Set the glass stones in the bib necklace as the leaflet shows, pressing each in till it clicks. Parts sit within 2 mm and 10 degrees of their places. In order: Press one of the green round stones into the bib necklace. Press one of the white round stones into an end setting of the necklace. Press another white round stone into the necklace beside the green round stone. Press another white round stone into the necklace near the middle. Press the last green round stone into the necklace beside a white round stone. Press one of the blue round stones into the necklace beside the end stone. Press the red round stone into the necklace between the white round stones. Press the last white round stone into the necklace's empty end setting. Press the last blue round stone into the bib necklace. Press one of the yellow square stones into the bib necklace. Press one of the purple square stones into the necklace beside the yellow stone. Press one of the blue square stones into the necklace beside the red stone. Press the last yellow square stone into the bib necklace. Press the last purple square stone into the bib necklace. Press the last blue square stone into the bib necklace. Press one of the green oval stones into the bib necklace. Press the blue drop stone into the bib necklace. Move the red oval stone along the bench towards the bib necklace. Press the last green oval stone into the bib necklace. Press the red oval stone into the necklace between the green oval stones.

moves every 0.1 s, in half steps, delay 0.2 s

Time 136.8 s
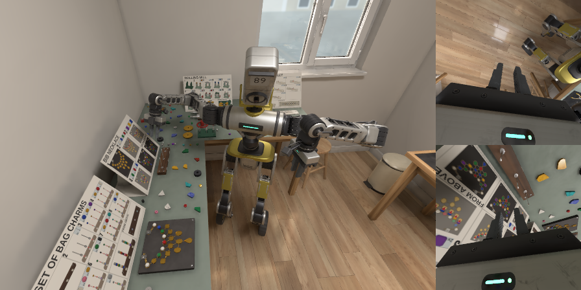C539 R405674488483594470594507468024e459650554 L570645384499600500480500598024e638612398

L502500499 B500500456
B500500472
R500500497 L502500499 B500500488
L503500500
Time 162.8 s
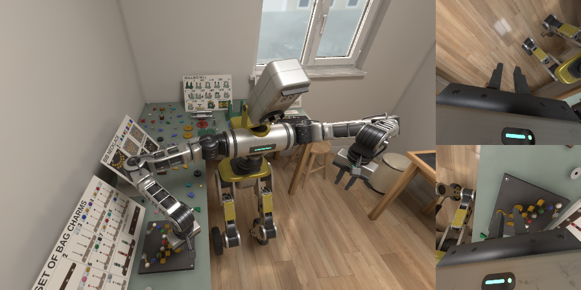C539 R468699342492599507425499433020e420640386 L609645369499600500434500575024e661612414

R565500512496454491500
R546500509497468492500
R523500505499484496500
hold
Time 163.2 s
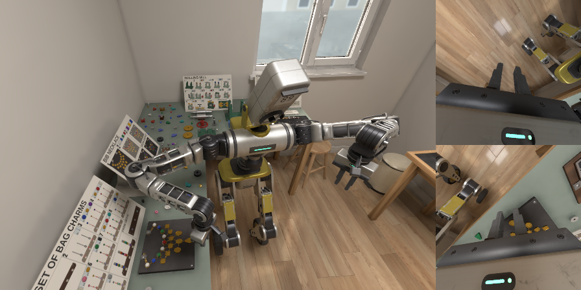C539 R485698345498600500460499408020e423640379 L609645369499600500434500575024e661612414

hold
R499500498500500500500
hold
B499500499
B499500492
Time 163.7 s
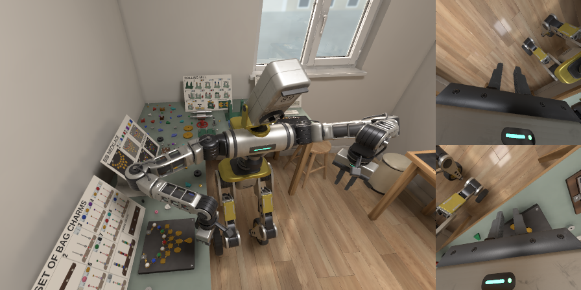C539 R488698345500600499468499405020e424641378 L609645369499600500434500575024e661612414

B500500479
R498500501 B501500463
L498500497 B500500449
B500500439
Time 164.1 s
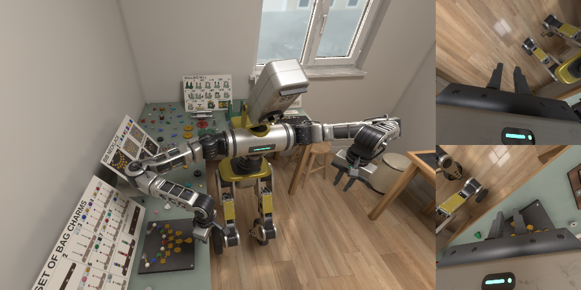C539 R485698348500600499464499407020e423641381 L607645366499600500437500578024e660612411

R498500501 B500500431
R498502501 B500500427
B500500427
L498500501 B500500431
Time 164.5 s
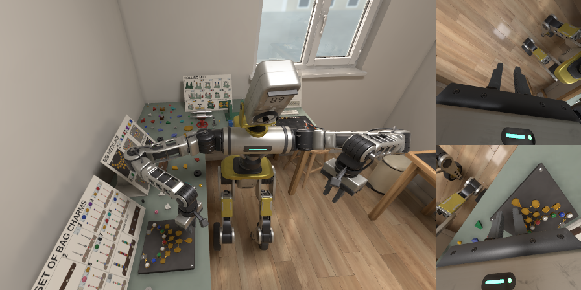C539 R468698359500600500447499415020e414641402 L591645355499600500452500588024e653612391

B500500438
B500500448
B500500461
R502498499 L503500500 B500500475
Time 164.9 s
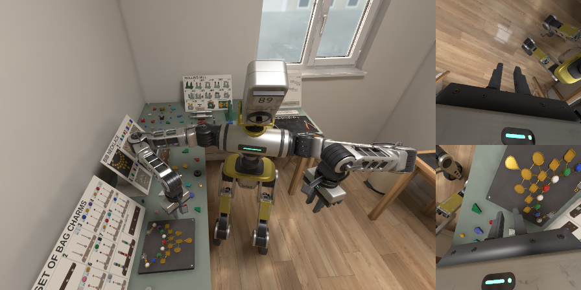C539 R453699375500600500431499427020e409641429 L573645346499600500471500596024e641612368

B499500489
R500500497 L503500500 B491500493
R502500499 B477500486
B461501475
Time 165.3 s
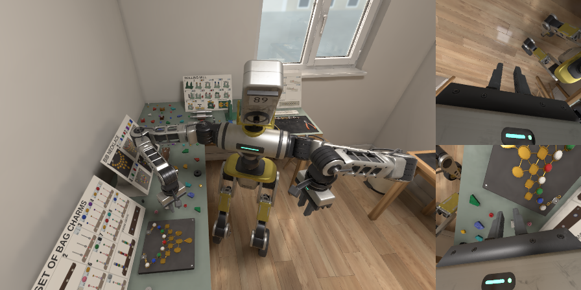C539 R450698381500600500427499432020e408641440 L567645344499600500477499597024e634612360

R499498506 B449502466
B442502461
L500500500 B440502460
B443502462
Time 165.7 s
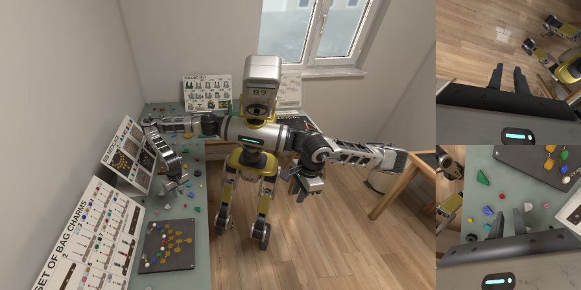C539 R450698404499600500422500438020e413641461 L565645359499600500485499599024e634612368

B450502466
B461501473
B476500483
R500502497 L500502497 B491500493
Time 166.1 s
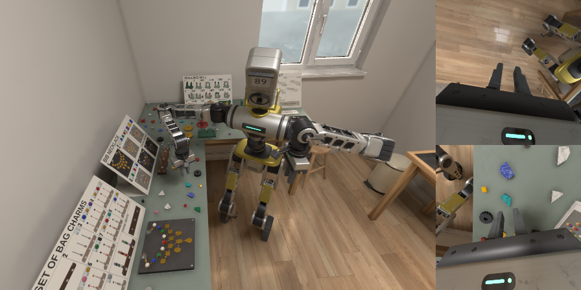C539 R455698437499600500415499447020e424641499 L564644379499600500495500600024e632612381

hold
hold
hold
hold
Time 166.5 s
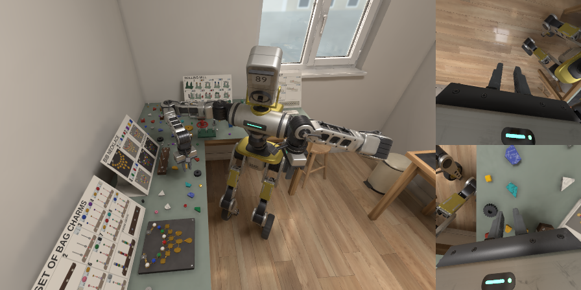C539 R456699442499600500414499448020e427641508 L563645382499600500497500600024e633612384

hold
R503500498500500500507
R516498491500498500500
R532498482500490500500
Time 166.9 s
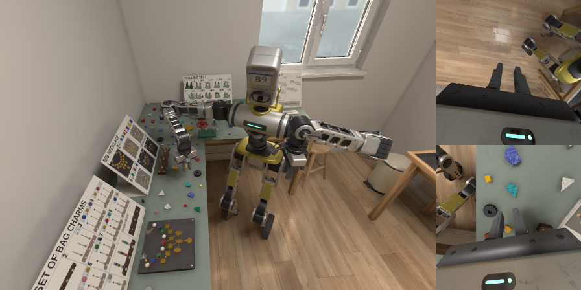C539 R456699442499600500414499448025e427641508 L563645382499600500497500600024e632612384

R547498473500470500500
R557502467500450500500
R559510465500440500500
R556520468502438499500
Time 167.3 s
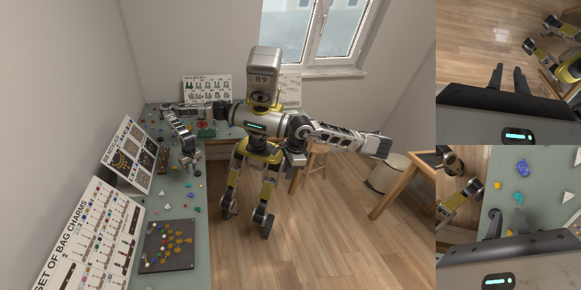C539 R463698438499600500423499436027e427642501 L563645382499600500497500600024e632612384

R541534478502442499500
R523546488499446498500
R509544496499458498500
R502532499500472500500
